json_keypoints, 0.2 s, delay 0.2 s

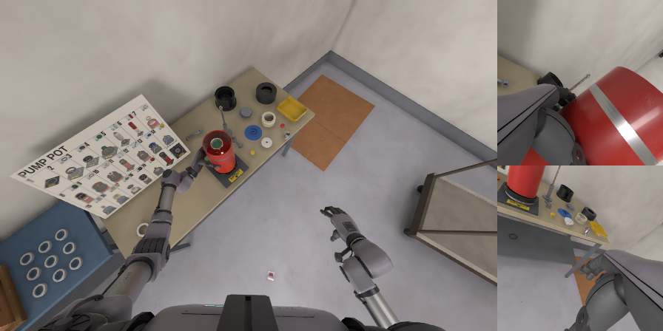R 230 -339 172, 0 0 -100, 99 15 0, 96, tips 15 -12 123, 26 105 124, 5 106 125, -16 106 122, -40 102 103. L 548 164 177, 26 -97 -1, -97 -26 -1, 96, tips 15 20 119, 27 -114 119, 5 -114 120, -17 -113 119, -40 -105 101. Base. Camera 214 1 924, 35 1 -94, 2 -100 0
{"right": {"points": [229.5, -339.6, 292.5, 172.3, -348.3, 172.4, 286.9, -330.6, 172.5], "thumb": [15.0, -12.1, 123.1], "index": [25.9, 105.4, 124.4], "middle": [5.0, 106.3, 125.3], "ring": [-16.1, 106.2, 121.7], "little": [-39.7, 102.0, 103.2]}, "left": {"points": [517.3, 280.2, 178.6, 492.3, 149.3, 176.7, 604.3, 179.3, 177.8], "thumb": [14.8, 20.3, 119.1], "index": [26.9, -113.7, 119.0], "middle": [5.0, -114.2, 119.8], "ring": [-16.8, -113.0, 118.8], "little": [-40.4, -105.2, 100.9]}, "base": [0.0, 0.0, 0.000]}

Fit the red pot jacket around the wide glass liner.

{"right": {"points": [229.7, -339.7, 292.6, 172.5, -348.4, 172.5, 287.2, -330.7, 172.7]}, "left": {"points": [517.8, 280.3, 167.7, 492.8, 149.4, 166.3, 604.8, 179.4, 167.2], "thumb": [15.9, -3.7, 126.1], "index": [30.9, -105.6, 121.7], "middle": [6.0, -109.2, 120.4], "ring": [-17.8, -103.1, 121.8], "little": [-45.4, -102.0, 101.9]}, "base": [0.2, -0.1, 0.000]}
